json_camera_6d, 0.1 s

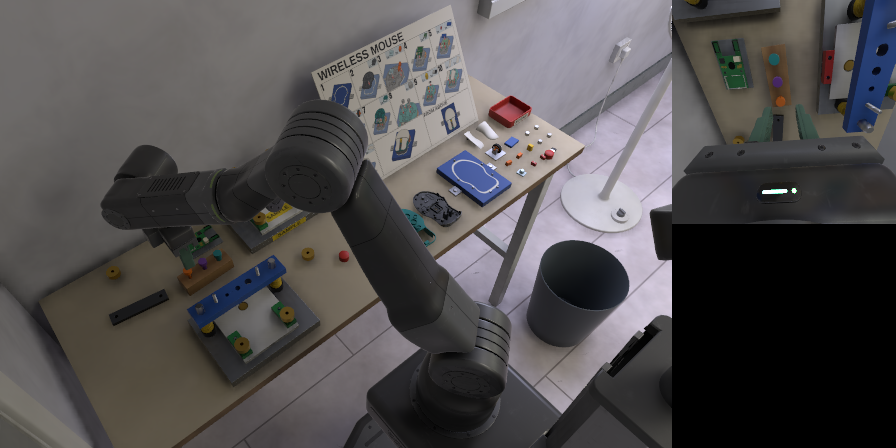R -294 62 1041, 4 63 77, 62 59 -51, 33. Base. Camera 945, -2 -63 -77
{"arm": {"position": [-0.294, 0.062, 1.041], "rotation": [0.781, -0.501, 0.374, 0.624, 0.591, -0.512], "gripper": 0.033}, "base": [0.000, 0.000, 0.000]}

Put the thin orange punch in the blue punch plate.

{"arm": {"position": [-0.300, 0.067, 1.054], "rotation": [0.781, -0.498, 0.377, 0.624, 0.596, -0.506], "gripper": 0.033}, "base": [0.000, 0.000, 0.000]}
